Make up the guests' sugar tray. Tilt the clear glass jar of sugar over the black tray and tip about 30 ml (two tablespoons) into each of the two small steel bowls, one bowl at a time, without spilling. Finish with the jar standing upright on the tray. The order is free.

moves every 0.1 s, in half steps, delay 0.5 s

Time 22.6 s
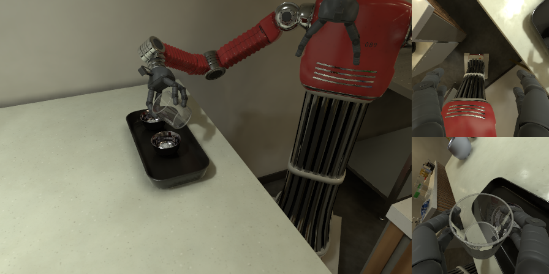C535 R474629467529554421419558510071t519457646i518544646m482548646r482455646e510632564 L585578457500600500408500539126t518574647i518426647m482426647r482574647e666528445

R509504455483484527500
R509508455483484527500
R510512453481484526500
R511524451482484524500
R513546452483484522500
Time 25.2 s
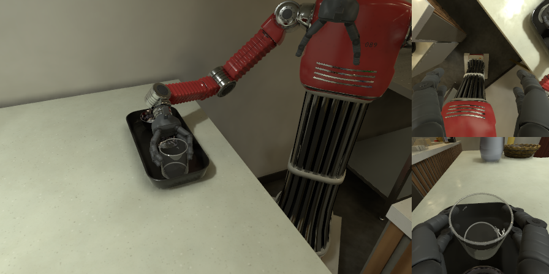C535 R479654437529542414405500468081t519452646i518548647m482553647r482450646e519641545 L585578457500600500408500539126t518574647i518426647m482426647r482574647e666528445

Rm500498500
R501496503m500497500
R498488512
R493478524
R488462537
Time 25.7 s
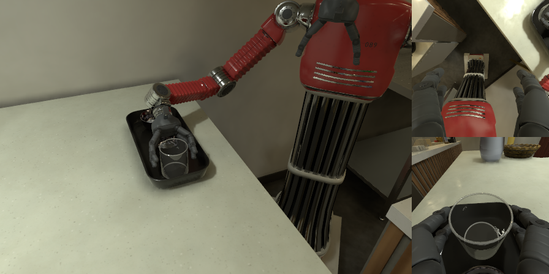C535 R479654437529542414405500468106t519439646i518561647m482564647r482439646e519641545 L585578457500600500408500539126t518574647i518426647m482426647r482574647e666528445

R485446547
R484430548
R486422545
R487416539
R490418531
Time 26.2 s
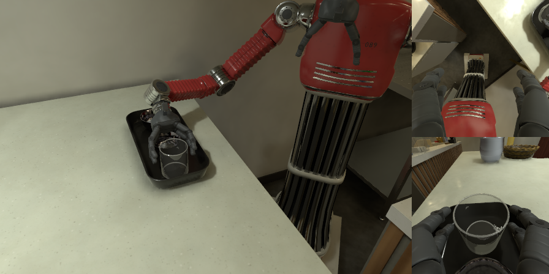C535 R477649442529542414405500468106t519439646i518561647m482561647r482439646e518640549 L585578457500600500408500539126t518574647i518426647m482426647r482574647e666528445

R493432521
R498452512
R499472506
hold
hold
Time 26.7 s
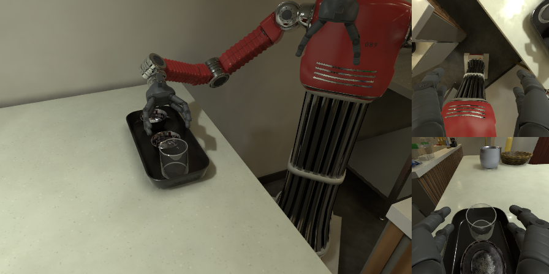C535 R474629453529542414405500468106t519439646i518561647m482561647r482439646e512634556 L585578457500600500408500539126t518574647i518426647m482426647r482574647e666528445

hold
hold
hold
hold
hold
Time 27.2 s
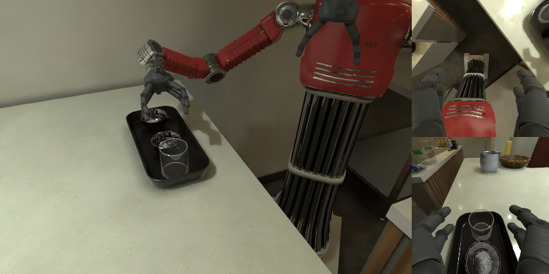C535 R473622455529542414405500468106t519439646i518561647m482561647r482439646e510631557 L585578457500600500408500539126t518574647i518426647m482426647r482574647e666528445

hold
hold
hold
hold
hold
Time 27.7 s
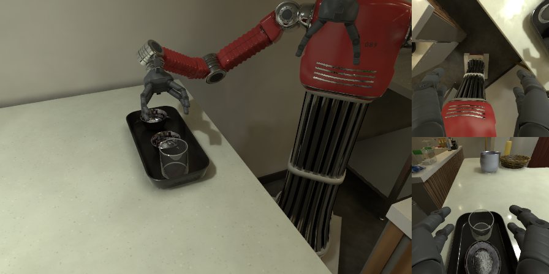C535 R473623455529542414405500468106t519439646i518561647m482561647r482439646e510632557 L585578457500600500408500539126t518574647i518426647m482426647r482574647e666528445

hold
hold
hold
hold
hold
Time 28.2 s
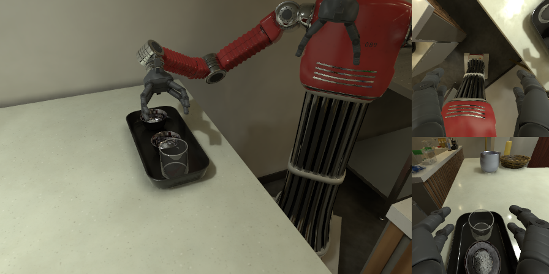C535 R473623455529542414405500468106t519439646i518561647m482561647r482439646e510632557 L585578457500600500408500539126t518574647i518426647m482426647r482574647e666528445

done
